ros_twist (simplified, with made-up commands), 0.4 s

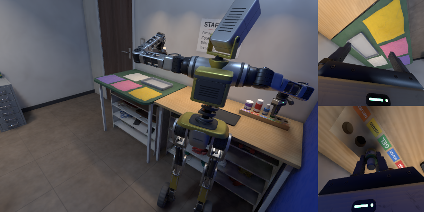R 496 -463 873, 0 0 -100, -74 67 0, 32. L 409 520 1143, 27 15 -95, -50 87 0, 110. Base. Camera -879 -68 1451, 81 35 -47, 42 -90 6

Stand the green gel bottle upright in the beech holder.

right_twist: {linear: {x: 0.000, y: 0.000, z: -0.009}, angular: {x: 0.00, y: 0.00, z: 0.00}}
right_gripper: {position: 0.028}
left_twist: {linear: {x: 0.000, y: 0.000, z: 0.000}, angular: {x: 0.00, y: 0.00, z: 0.00}}
left_gripper: {position: 0.110}
cmd_vel: {linear: {x: 0.000, y: 0.000}, angular: {z: 0.000}}
